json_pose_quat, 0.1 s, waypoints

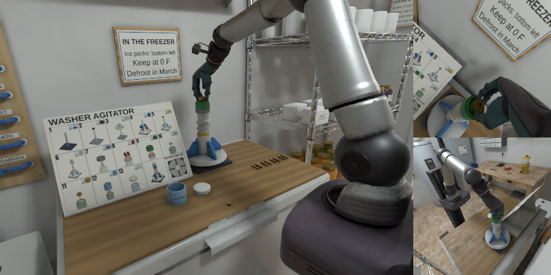R 655 -106 291, -2 1 -100, 100 -3 -2, 21, tips 13 26 124, 24 64 126, 6 60 125, -10 43 56, -22 42 51. Base. Camera -32 487 432, 71 -63 -33, -67 -74 -4
{"arm": {"position": [0.655, -0.106, 0.291], "rotation": [0.009, -0.717, -0.697, 0.003], "gripper": 0.021, "thumb": [0.013, 0.026, 0.124], "index": [0.024, 0.064, 0.126], "middle": [0.006, 0.060, 0.125], "ring": [-0.010, 0.043, 0.056], "little": [-0.022, 0.042, 0.051]}, "base": [0.000, 0.000, 0.000]}

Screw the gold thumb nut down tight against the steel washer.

{"arm": {"position": [0.655, -0.100, 0.292], "rotation": [0.011, -0.720, -0.694, 0.005], "gripper": 0.025, "thumb": [0.014, 0.023, 0.124], "index": [0.023, 0.067, 0.126], "middle": [0.006, 0.062, 0.125], "ring": [-0.010, 0.043, 0.055], "little": [-0.021, 0.041, 0.051]}, "base": [-0.001, 0.000, 0.000]}
